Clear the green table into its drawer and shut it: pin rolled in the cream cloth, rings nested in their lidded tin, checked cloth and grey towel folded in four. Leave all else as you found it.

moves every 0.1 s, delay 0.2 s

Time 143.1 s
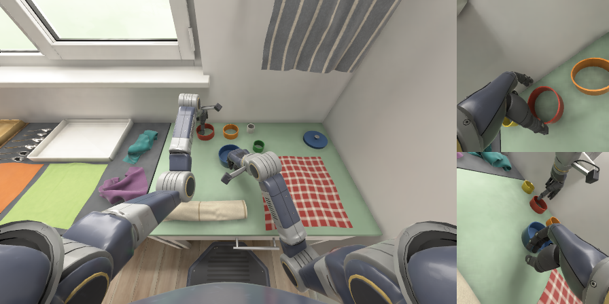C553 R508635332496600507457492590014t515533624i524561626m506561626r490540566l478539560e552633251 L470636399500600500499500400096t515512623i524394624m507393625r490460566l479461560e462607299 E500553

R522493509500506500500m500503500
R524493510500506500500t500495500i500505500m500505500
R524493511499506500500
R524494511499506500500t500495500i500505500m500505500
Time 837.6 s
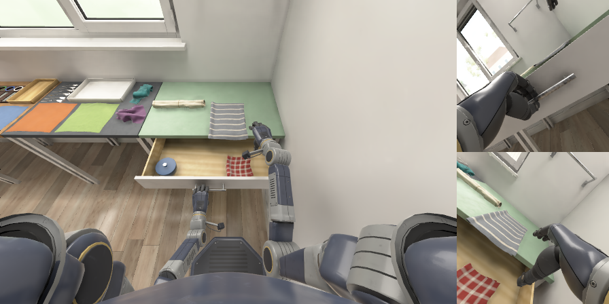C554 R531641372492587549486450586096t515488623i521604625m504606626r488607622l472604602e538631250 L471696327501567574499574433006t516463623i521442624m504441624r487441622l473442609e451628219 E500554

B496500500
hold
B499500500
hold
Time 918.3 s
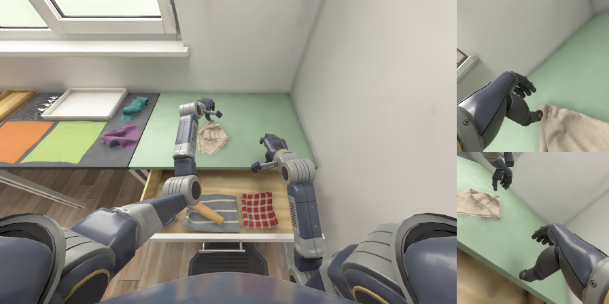C554 R539629342497594534491466594080t515500624i521594626m503595625r487595622l473594607e555632236 L478636410507594533479534408043t514482624i521423626m504424625r487423621l472421609e466612293 E500554

R473505502501498500500 L484493482500502500500t500505500i500496500m500495500r500495500l500496500
R474506501500498500500t500497500i500503500m500503500r500503500l500503499 L484493482500503500500m500497500r500497500
R475506501500498500500 L484493483t500505500i500495500m500496500r500495500l500496500e497507492
R475505502501498500500t500498500i500502500m500502500r500502500l499505498 L485493483500502500500t500503500i500497500r500497500
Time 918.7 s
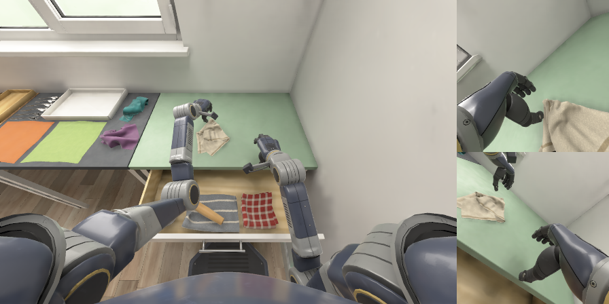C554 R530631343497594534489466593086t515497624i521597626m504597625r488598622l473595607e555632237 L473633404508594533477534409051t515486624i521420626m504420626r487419621l472417609e463616289 E500554

R475505502 L486493482500503500500t500505500i500495500m500495500r500495500l501498500
R475506501501499500500t500498500i500502500m500503500r500503500l500502499 L484493482l501497500
R475506501501498501500 L484494483500502500500t500505500i500495500m500495500r500495500l500496499
R476506502t500497500i500502500m500503500r500503500l500502499 L486494483500503500500l500498500
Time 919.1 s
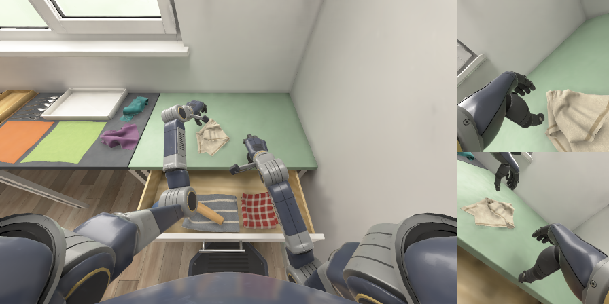C554 R519634344496594535487465593090t515494624i521600626m504599625r488600622l472600605e554633240 L466631397510594533474535410061t515491624i521415626m504415626r487414621l472414609e461619285 E500554

R477507502500498500500 L486496482t500505500i500495500m500495500r500495500l500495498
R478507502i500501500 L486497481500502500500t500504500l500496499
R478507501501499500500 L488499481t500504500i500496500m500496500r500496500l500496498
R479508501501499500500i500501500m500501500l500501500 L488501481499502499500t500504500i500496500m500496500r500496500l499495498
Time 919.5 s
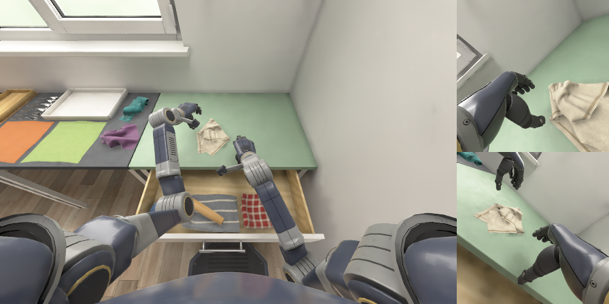C554 R510637345495594535485465592096t514491624i521602625m504602625r488603622l472601604e552633242 L461629390511594533472535411069t515495624i521411626m504411626r487410621l472409609e460621282 E500554

R480509501 L488502481t500504500
R481509501501499501500t501499500r500501500 L489504480500501500500t500504500i500496500m500496500r500496500l500495498
R481509501501499501500 L490505480l500496498
R481509501m500501500r500501500l500502499 L490505480500501500500t500503500i500497500m500497500r500497500l500495498
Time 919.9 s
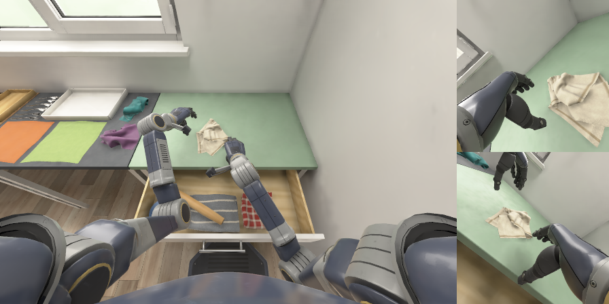C554 R500641346494593536484464592096t515491624i521602625m504603625r488603622l472601604e550633245 L455629381512594533469535411081t515501624i521405626m504405626r487405622l472406607e457625275 E500554

R482509501501499500500i500502499 L490506480500502500500m500498500
R483510501l500502499 L490506479t500503500i500497500m500497500r500497500l499495498
R486510501500499500500 L490506479499501500500
R489509501500499500500 L490506480499501500500t500503500i500498500m500497500r500497500l500497499
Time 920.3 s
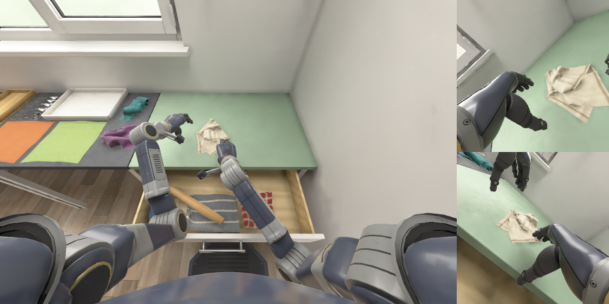C554 R491646348493593537482463591096t515490624i521601626m504604625r488604622l472602603e547632247 L450632373513594533468535412088t515505624i521401626m504402626r487401622l473402606e455628268 E500554

R492509500i500504499 L490507480500502500500i500499500
R495510499 L490506479t500503499i500497499m500496499r500497500l500498499
R498510499 L490506479500501500500i500498499
R499510499 L490506480500501500500t501503499i500497499m500496500r500496500l500497498
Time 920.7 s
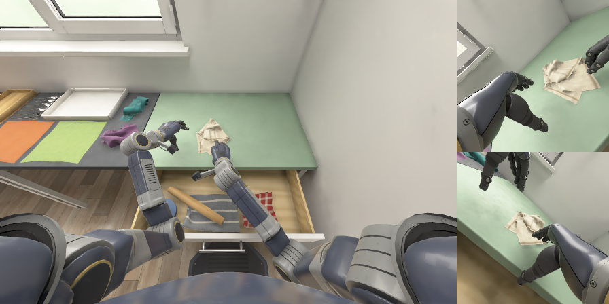C554 R487650348493593536482463591096t515490624i521601626m504604625r488604622l472603603e546632248 L446635364513594532466535413094t515508624i521399626m504399626r487398622l472400605e453631261 E500554

R500510499 L490507480l500498499
R500510499 L491506481499501500500
R500506499 L495503488
L499501495500501500500
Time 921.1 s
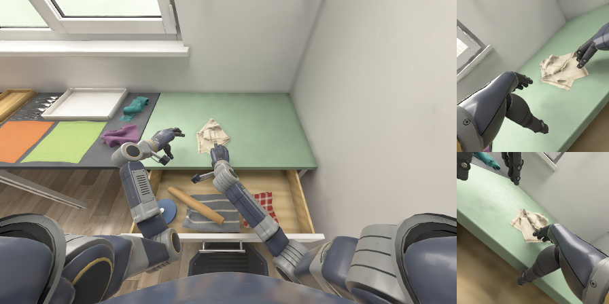C554 R486655348493593537482463591096t515490624i521604625m504604625r488604622l472603603e547632248 L441638356514594532465535413096t515511623i521395624m504394625r487394622l472398604e452632255 E500554

L501500499
hold
hold
hold
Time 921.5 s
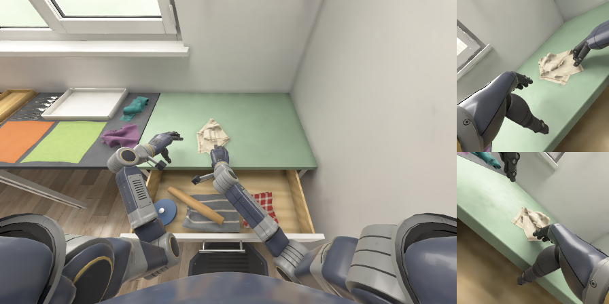C554 R486656348493593537482463591096t515490624i521604625m504604625r488604622l472603603e547632248 L440639354514594532464535413096t515511623i521395624m504394625r487394622l472396603e451632254 E500554

hold
L501499499
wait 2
R499501500
R497503500
R496504499
R496503499
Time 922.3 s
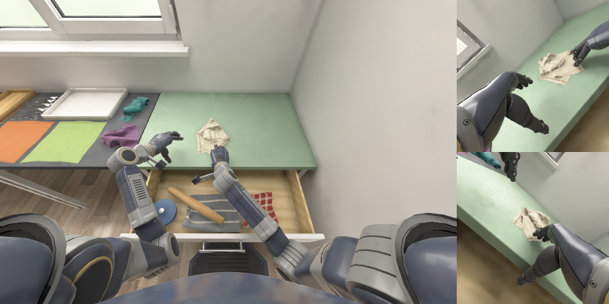C554 R486656348493593536482463591096t515490624i521604625m504604625r488604622l472603603e547632248 L440639354514594531464534413096t515511623i521395624m504394625r487394622l472396603e451632254 E500554

R498502499
hold
L501499499
hold
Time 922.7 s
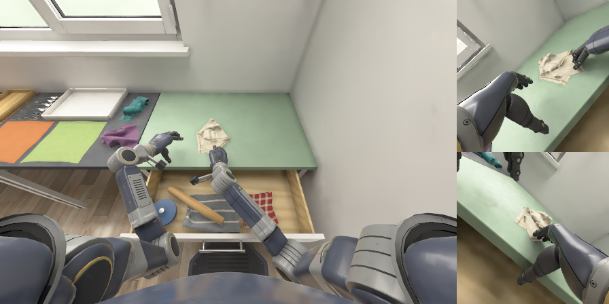C554 R484658348493593537482463591096t515490624i521604625m504604625r488604622l472603603e546632248 L440639354514594531464534413096t515511623i521395624m504394625r487394622l472396603e451632254 E500554

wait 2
R500500500
R500501500
R500501499501500501500
R501501499
R501501499
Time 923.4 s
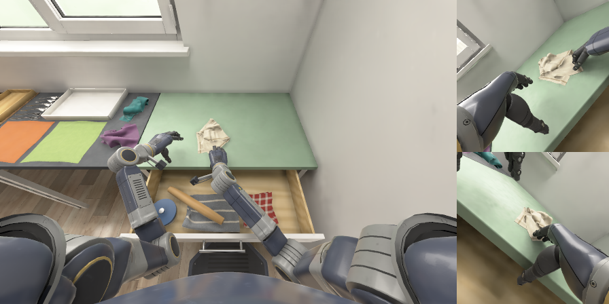C554 R484658348493593537482463591096t515490624i521604625m504604625r488604622l472603603e546632249 L440639354514594531464534413096t515511623i521395624m504394625r487394622l472396603e451632254 E500554

Rm500499500
R504501497500499500500
R507501496501499500500i500499500m499498500
R509501496502499501500
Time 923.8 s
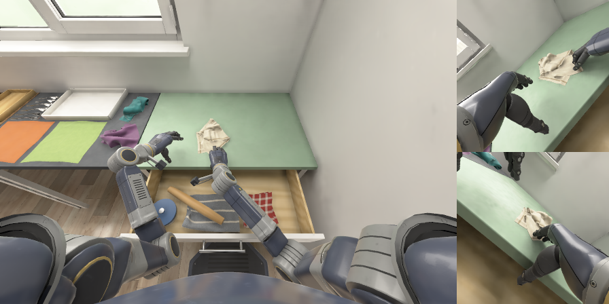C554 R484658348492592537482462591096t515490624i521604625m504605625r488604622l472603603e547632248 L440639354514594531464534413096t515511623i521395624m504394625r487394622l472396603e451632254 E500554

R509501496502499501500t500503501r500496500l500497501
R509501496t500501500i500498500m500497500r500499500l500499500
R509501496501499500500i500498501r500499500
R509502496502499501500i500498501m500496501l500501500
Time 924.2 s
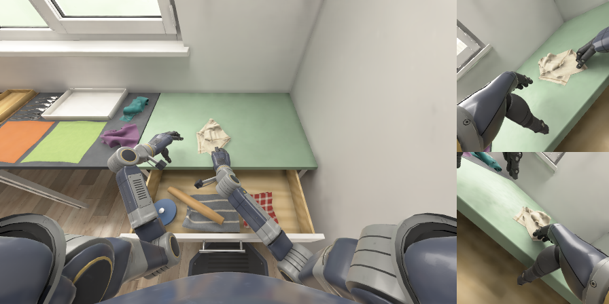C554 R487659347491591540480459589096t515491624i521604625m504604625r488603622l472602604e550633245 L440639354514594531464534413096t515511623i521395624m504394625r487394622l472396603e451632254 E500554

R509502495502499501500t499500500i500497501m500496501
R508502495
R508502496501499500500t500501501i500497501m500495501r500499500
R509502496502499500500i500497501
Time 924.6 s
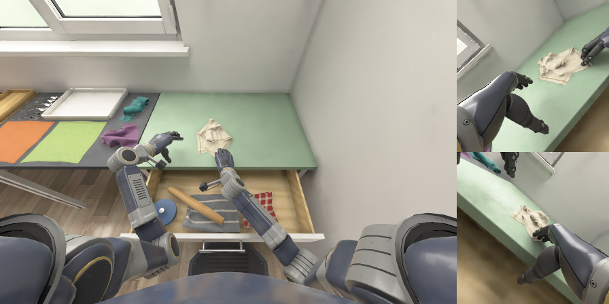C554 R491659346489590542480456588096t515491624i521603625m504603625r488603622l472602604e554633242 L440639354514594531464534413096t515511623i521395624m504394625r487394622l472396603e451632254 E500554

R509502496501499501500t500502500i500498500m500498500r500497500l500498501
R509502495501499501500t500507502i500497501r500495500l500496502
R509503495501499500500t499500500i500499500m500500499r500498500l500499501
R508502496501499500500t500505501i500496501m500497500r500496500l500497501
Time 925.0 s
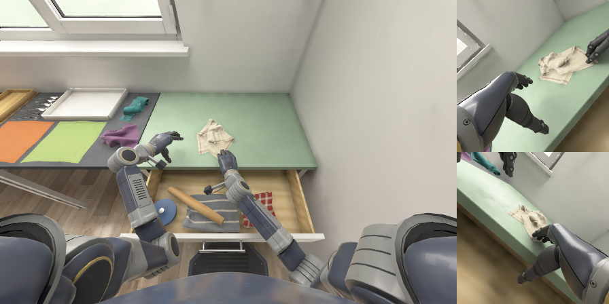C554 R494659344488589544478454586093t515493625i521601626m504601625r488601622l472601604e557633239 L440639354514594531464534413096t515511623i521395624m504394625r487394622l472396603e451632254 E500554

R508502496501499501500t500498499i500497500r500502500l500501500
R509503495501499501500t500504501i499500500r500499500l500499500
R509503495501500500500t500497499i500505498r500501500l500503499
R509503496501500500500t500505501i499501500m500497501r500498500l500501500
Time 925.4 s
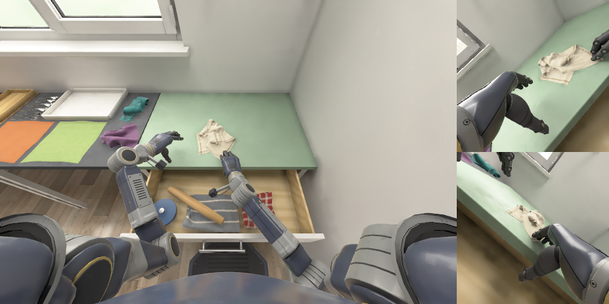C554 R498659343486587547477451584088t515496625i522599626m504600625r488598622l473596607e561632235 L440639354514594531464534413096t515511623i521395624m504394625r487394622l472396603e451632254 E500554

R508502496501499500500t500499499m500498501r500501500l499504498
R509502496501499500500i500498500m500498500
R509502495502499501500m500497500r500501500l500501499
R509502495i500497500m499500500r500499500
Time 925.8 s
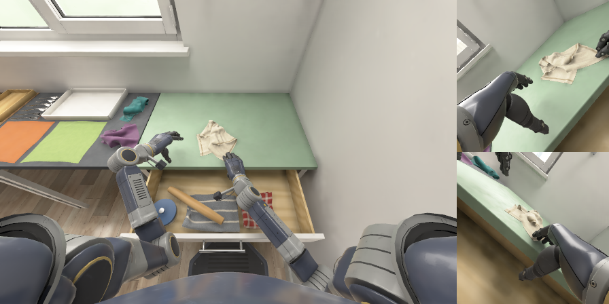C554 R501660341485586549476449583088t515498625i521601626m504601625r488598622l472598606e564631232 L440639354514594531464534413096t515511623i521395624m504394625r487394622l472396603e451632254 E500554

R508502496501499500500t500505501i500498501m500498501r500497500l500498501
R508502496501499500500t501500500i500497500m500497500r500499500l500500501
R508502496502499501500t500505501i500496501m500497500r500498500l500498501
R508502496t500498499i500497500m500496500r500501500l500500501
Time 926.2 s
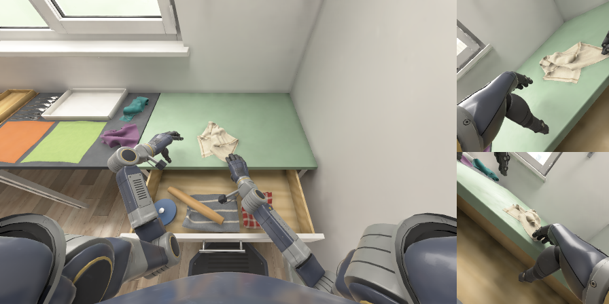C554 R504660340484585551476447581089t515497625i521601625m504601625r488597622l472598605e565630229 L440639354514594531464534413096t515511623i521395624m504394625r487394622l472396603e451632254 E500554

R508503495501499500500t500502500i500499500m500499500r500498500l500499501
R508503495501499500500t500508501i499495501m500497501
R508503496501499501500t500501500i500499500m500498500r500497500l500499501
R508503496501499501500t500504500i500496501m500496500
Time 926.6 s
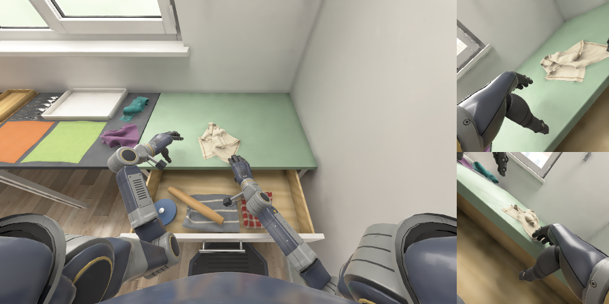C554 R508661338482583553475444579086t515499625i521600625m504600625r488596622l472596606e568629226 L440639354514594531464534413096t515511623i521395624m504394625r487394622l472396603e451632254 E500554

R509503496502499500500t500495499i500496500m500496500r500501500l500501500
R509503495t500501500i499497501m500498501r500499500l500499500
R508503495501499500500t500505500i499494501m500497501
R508503496501499501500t500508500m500496500
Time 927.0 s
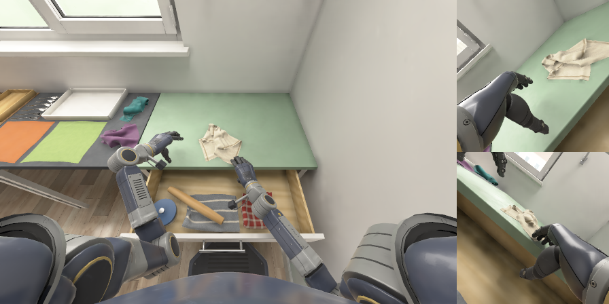C554 R511661337480581555474441577083t515501625i522599625m504599625r488595622l472595607e569628222 L440639354514594531464534413096t515511623i521395624m504394625r487394622l472396603e451632254 E500554

R509504496501500501500t500497499i500495500r500501500l500501500
R509504495501500500500m500495500l500502500
R508504495501499500500i500495500m499495500r499500500l500499500
R508504495501499500500i500494500m499494500l500499500
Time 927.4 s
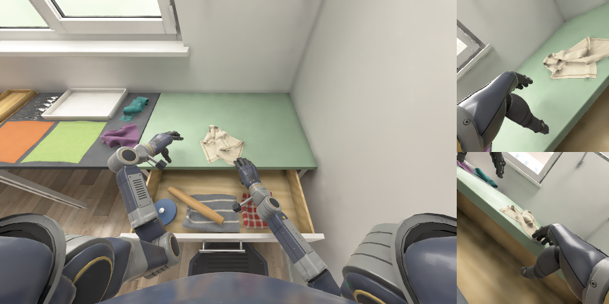C554 R515661336479579557474439575079t515504625i521598625m505598625r488594622l472595607e568627218 L440639354514594531464534413096t515511623i521395624m504394625r487394622l472396603e451632254 E500554

R509504495501499500500r500499500
R509504496501499500500
R509505496501499500500t500501500m500495501r500499500
R508505495501499500500i499495501m500495501
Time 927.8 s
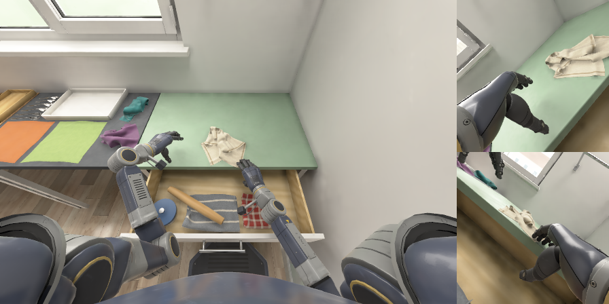C554 R517661334477578559473437573081t515500624i521596625m504597625r487594622l473591608e567626215 L440639354514594531464534413096t515511623i521395624m504394625r487394622l472396603e451632254 E500554

R508504495i499494501m500494501
R505504497500500500500i499493501m500493500
Ri500493501m500492500
Ri500493501m500492500
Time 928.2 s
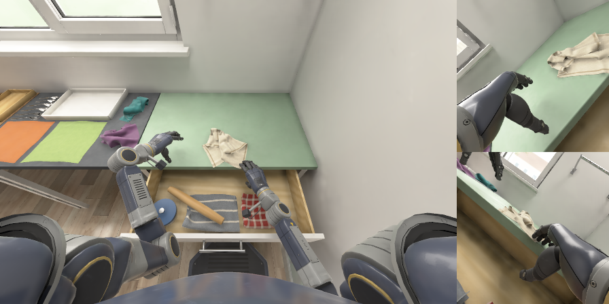C554 R521661333476576561472435570079t515501624i521595625m504596625r487593622l473591608e565625212 L440639354514594531464534413096t515511623i521395624m504394625r487394622l472396603e451632255 E500554

Ri500492501
Rm500492500 L502500498t500499501i500501501m500502500r500502500l500501501
R501505498i499492501 L509501493502499500500
Ri499492501m500492500 L517501488503498499500t500497501i500503501m500504500r500503500l500502501
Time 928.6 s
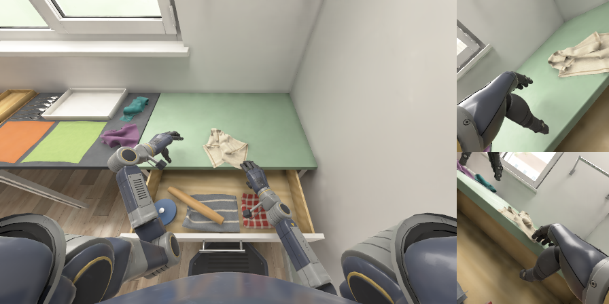C554 R521661333475575561472434570078t515501624i521594625m504594625r487593622l473591608e564625212 L440639354514594531464534413096t515511623i521395624m504394625r487394622l472396603e451632255 E500554

Ri499492501 L520501487503497499500t500491502m500501500
Ri500491501m500492500 L520502487503497499500t499497501i500502500m500503500r500503500
L519502487503497499500t500494501m500501500l500501501
L519502487503498499500t500488502i500504501m500504500r500503500l500502501
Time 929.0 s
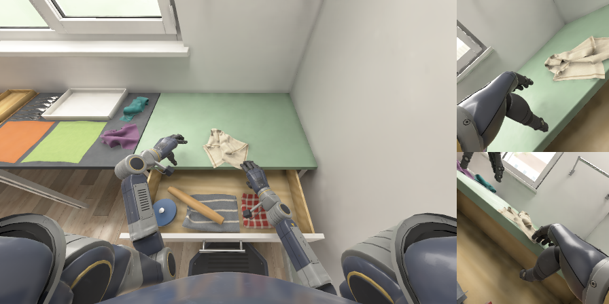C554 R521661333475575561472434570077t515501624i521593625m504593625r487593622l473591608e564625212 L447640350514593535467538414093t515506625i521399626m504397625r487397622l472399604e450633245 E500554

L519503488503498499500t500500499i500498499l500501501
L520503488503498499500t500502499m500504500r500503500l500503501
Ri500491501 L520502488503497499500i500496498
L519503488503497499500t500500499i500496498m500503500r500503500
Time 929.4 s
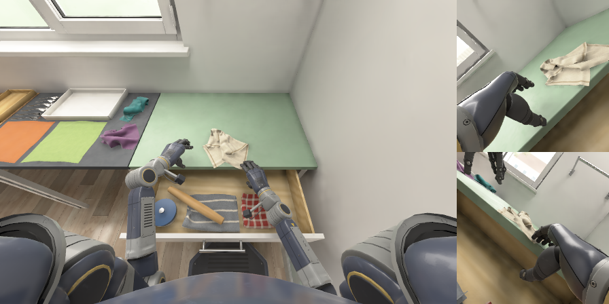C554 R521661333475575562472434570076t515501624i521593625m504592625r487593622l473591608e564625212 L455641345514591540471542414082t515500626i521405627m504401625r487400622l472401605e447632232 E500554

Rm500493501 L519504489503498499500i500496498l500501501
L519504491503498499500i500494498m501500500r500503500
L519505494503498500500t500493501i500496499m500503500
Ri500491500 L519506496502498500500t500499500i500495498m500502500
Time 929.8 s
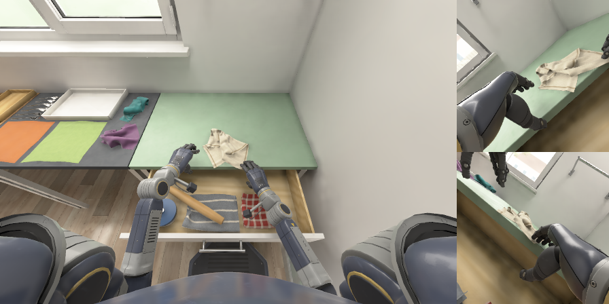C554 R521661333475575562472434569076t515501624i521593626m504592625r487593622l473591608e564625212 L463642340513589544475546415082t515502624i521405627m504404625r487403622l472403606e443629222 E500554

L519507497502498499500t500499500i500501499m499500500l500501500
Rm501493500 L520507498502498499500t500494500i500497499m500501500r500501500l500501501
L519507498502498500500t499500500i501495498
L519507498502498500500t500501500i501501498m500502500r500502500l500501501
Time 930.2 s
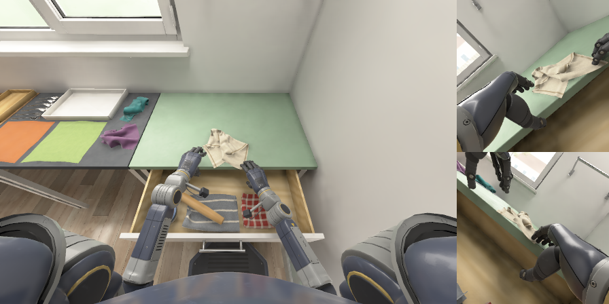C554 R521661333475575562472434569075t515501624i521591625m504592626r487593622l473591608e564625212 L473645338512587548478550416077t515498625i520407628m504405625r487405622l472405607e442628218 E500554

Ri499493500m500494499 L518508499502498499500t500496500i500495499m500502500r500501500
L517508499502498499500t500501500i500495498m500501500r500501500
L514508499i500499499
Ri500493501 L510509499501499500500i500504499
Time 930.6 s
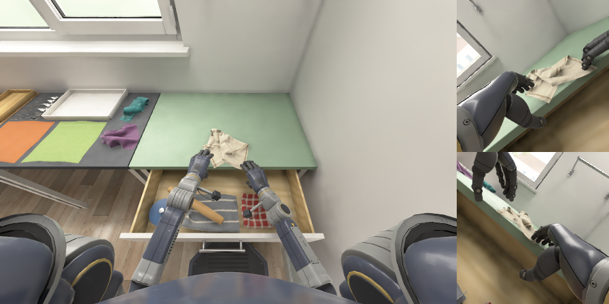C554 R521661333475575562472434569075t515501624i521592625m504592625r487593622l473591608e564625212 L481649338512585551481553417076t515495625i521401626m504408625r487407622l472407608e444627217 E500554

L506510500t500496500i500499499m500501500
Rm500495500 L503510499t501485500i500498500m500504500
L502510500t500501500i500497499m501500500
L501510500i500502499m500499500
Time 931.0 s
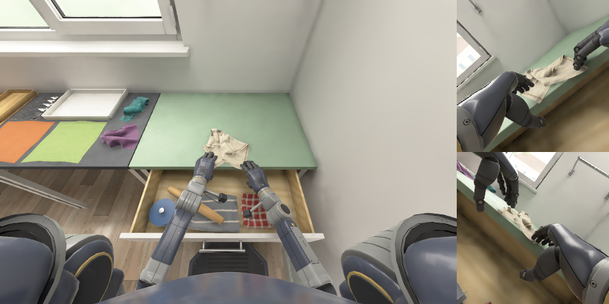C554 R521661333475575562472434569075t515501624i521592625m504591625r487593622l473591608e564625212 L484652338511585552482553417075t515496625i521404626m504408625r487407622l473407608e446627217 E500554

L501506500i500501499
Li500503499
Lt500496500i500501500m500501500
Ri499493501m500496500 Lt501486500i500506501m500503500
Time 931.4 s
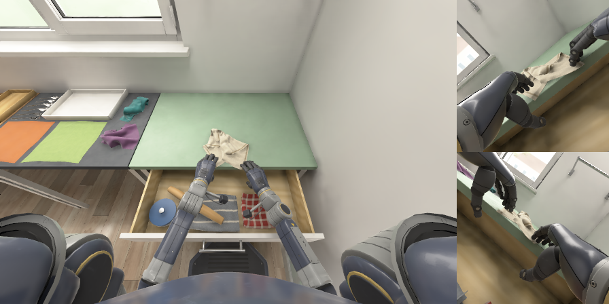C554 R521661333475575562472434569075t515501624i521592625m504592625r487593622l473591608e564625212 L484655338511585552482553417076t515498625i521406625m504408625r487407622l473407608e446627217 E500554

Lt500501500i500502500m500499500
Li500501500
Rm500496501 L500500501m500498500
L499500501
hold
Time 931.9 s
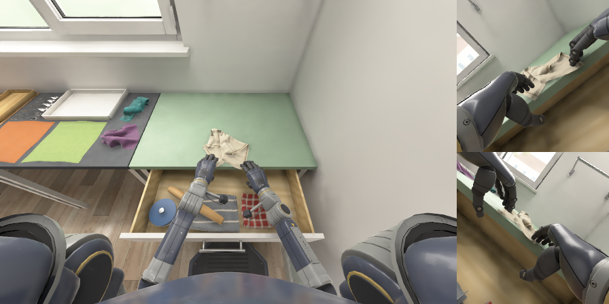C554 R521661333475575562472434569076t515501624i521592626m504592625r487593622l473591608e564625212 L484655338511585552482553417072t515495625i521409626m504408625r487407622l473407608e446627217 E500554

hold
L500501500
Ri500493500m499496500 L500503500
L500506500
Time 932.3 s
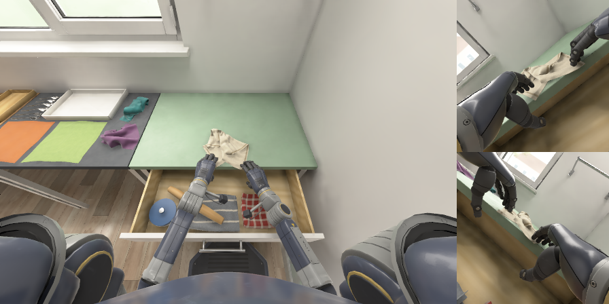C554 R521661333475575562472434569076t515501624i521592626m504592625r487593622l473592608e564625212 L484656338511585552482553417075t515498625i521408626m504408625r487407622l473407608e446627217 E500554

Rm500497500 L500507500499501500500
Rm500497500 L499507500
hold
hold
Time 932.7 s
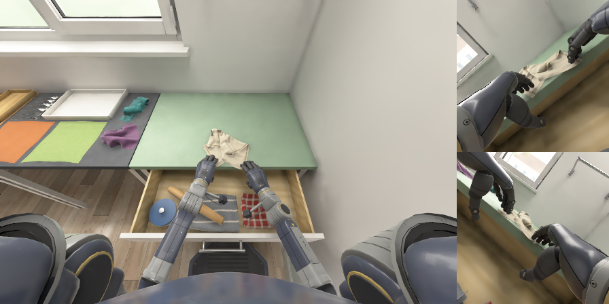C554 R521661333475575562472434569076t515501624i521592625m504592625r487593622l473592608e564625212 L484658338512585551481553417075t515498625i521408626m504408625r487407622l473407608e446627217 E500554

hold
Ri500493501 L501501500
L501502500
L500502500
L500502499
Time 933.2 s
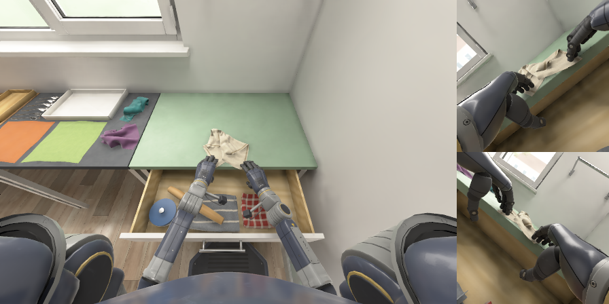C554 R521661333475575562472434569076t515501624i521592625m504592625r487593622l473592608e564625212 L484659338512585551481553417075t515498625i521408626m504408625r487407622l473407608e446627217 E500554

L500503499
Rm500497501 L500502500500500500500
L498502499
L495503499501501500500
